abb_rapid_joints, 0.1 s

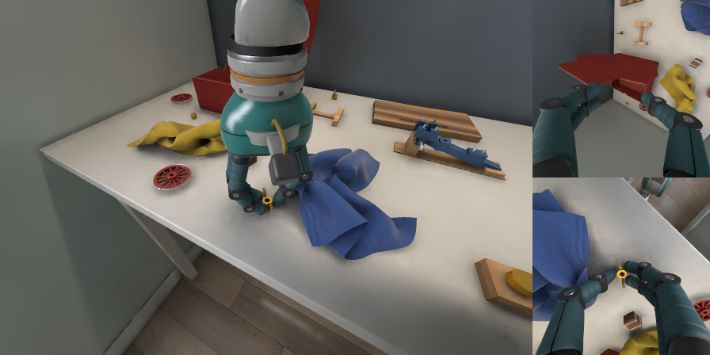R joints 84 19 -82 96 76 -83 -23, 349 62 17, 0 -1 -100, -45 89 -1, 12, tips 0 -17 146, 12 12 147, -12 13 146. L joints 108 61 -70 119 -106 87 -107, 495 113 340, 64 -1 -77, -76 16 -63, 56, tips 0 37 146, 12 -35 147, -12 -36 147. Torso joints 485. Base. Head 15 45. Camera 186 21 224, 68 18 -71, 26 -97 0
T_ROB_R: MoveAbsJ [83.7,19.3,-81.5,95.7,76.3,-82.6,-23.3], vmax, fine, tool0;
T_ROB_R: g_MoveTo 11.8;
T_ROB_R: Set_thumb [0.0,-16.7,145.8];
T_ROB_R: Set_index [11.5,11.9,146.7];
T_ROB_R: Set_middle [-11.5,12.7,146.4];
T_ROB_L: MoveAbsJ [107.7,61.4,-70.3,118.7,-106.1,86.6,-106.9], vmax, fine, tool0;
T_ROB_L: g_MoveTo 55.6;
T_ROB_L: Set_thumb [0.0,37.1,145.9];
T_ROB_L: Set_index [11.5,-35.5,146.6];
T_ROB_L: Set_middle [-11.5,-35.6,146.5];
Set_torso [485.4];
Set_base [0.0,0.0,0.0];
Set_head [15.1,45.1];

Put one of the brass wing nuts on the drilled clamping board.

T_ROB_R: MoveAbsJ [83.3,19.3,-81.7,95.6,76.2,-82.1,-23.5], vmax, fine, tool0;
T_ROB_R: g_MoveTo 2.0;
T_ROB_R: Set_thumb [0.0,-11.0,145.4];
T_ROB_R: Set_index [11.5,6.9,146.7];
T_ROB_R: Set_middle [-11.5,7.6,146.4];
T_ROB_L: MoveAbsJ [107.9,61.5,-70.2,118.7,-106.0,86.7,-106.9], vmax, fine, tool0;
T_ROB_L: g_MoveTo 55.8;
T_ROB_L: Set_thumb [0.0,36.8,145.8];
T_ROB_L: Set_middle [-11.5,-35.4,146.5];
Set_head [15.2,45.0];
